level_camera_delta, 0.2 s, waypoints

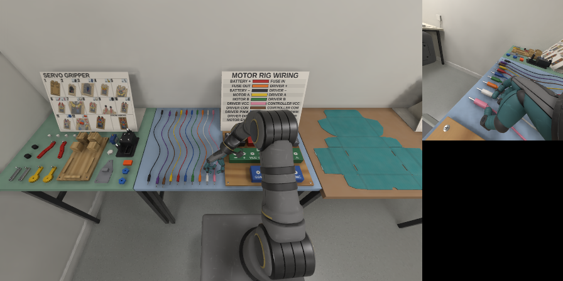R 15 687 350, 1 86 -52, -100 0 -1, 12, tips 14 22 91, 15 57 92, 5 37 63. Base. Head 0 52. Camera 703, 0 79 62, 100 0 0

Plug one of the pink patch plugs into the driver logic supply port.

R502502486500501500499t500500500i500500500m500499500 B500500500
